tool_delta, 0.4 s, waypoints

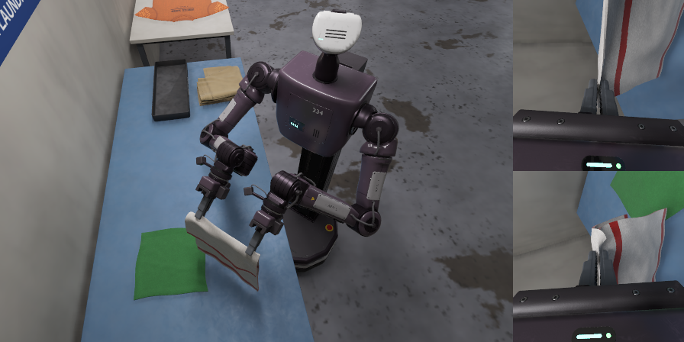R -172 793 433, -45 62 -64, 36 78 50, 4. L -15 792 320, -45 62 -64, 36 78 51, 4. Base. Camera 1105, 0 80 60, 100 0 0

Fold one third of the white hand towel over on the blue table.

R501500499500500500496 L501500499500500500496 B435476369
